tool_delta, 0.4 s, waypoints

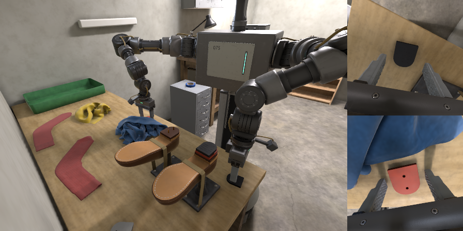R -175 521 901, 0 100 0, -81 0 58, 71. L 206 484 447, 0 100 0, -53 0 -85, 69. Base. Camera 537, -2 49 87, 100 3 0

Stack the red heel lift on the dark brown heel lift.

R500499502500500500468 L500500500 B500500500
